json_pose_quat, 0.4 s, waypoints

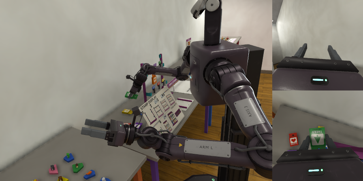R 513 -440 215, 51 -38 -77, -29 -92 26, 52. L 579 381 482, 92 9 38, 19 -95 -23, 74. Base. Camera 372 872 800, 6 -92 -39, -99 -2 -11
{"right": {"position": [0.513, -0.440, 0.215], "rotation": [0.170, 0.936, -0.103, 0.289], "gripper": 0.052}, "left": {"position": [0.579, 0.381, 0.482], "rotation": [0.144, -0.556, 0.045, -0.817], "gripper": 0.074}, "base": [0.000, 0.000, 0.000]}

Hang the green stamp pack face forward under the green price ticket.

{"right": {"position": [0.450, -0.494, 0.297], "rotation": [0.231, 0.919, 0.117, 0.297], "gripper": 0.051}, "left": {"position": [0.579, 0.380, 0.482], "rotation": [0.144, -0.556, 0.044, -0.817]}}
